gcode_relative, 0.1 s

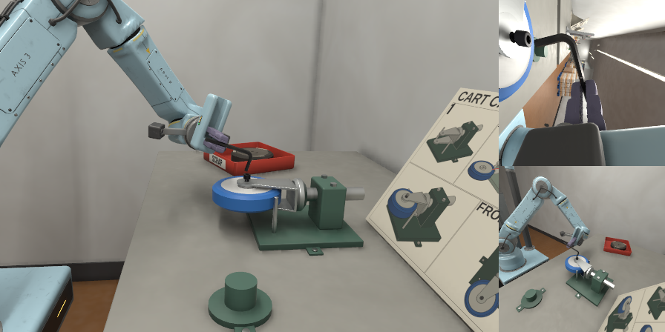R 457 161 158, 27 -96 0, 33 9 94, 6. Base. Camera 405 -492 305, 15 95 -27, 99 -15 4

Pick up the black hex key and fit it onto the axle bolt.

G91 G1 X0.4 Y0.2 Z-0.6 A-0.3 B0.2 C0.3 S0.0
